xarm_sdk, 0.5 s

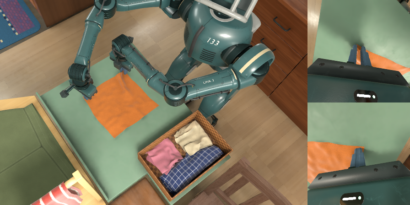R 582 -171 13, 1 0 -100, 29 -96 0, 0. L 373 -184 16, 0 -1 -100, -30 95 -1, 12. Base. Camera 734 437 1212, -28 -31 -91, -79 61 4
right.set_servo_cartesian([581.6, -171.2, 13.3, 179.8, -0.4, 16.9])
right.set_gripper_position(0)
left.set_servo_cartesian([372.9, -184.5, 16.0, -179.6, -0.2, -162.7])
left.set_gripper_position(95)
base.move(0.0, 0.0, 0.0)

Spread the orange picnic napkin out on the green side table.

right.set_servo_cartesian([581.0, -171.4, 11.3, 179.7, -0.3, 16.9])
left.set_servo_cartesian([371.2, -183.6, 28.3, -179.6, -0.3, -162.7])
left.set_gripper_position(108)
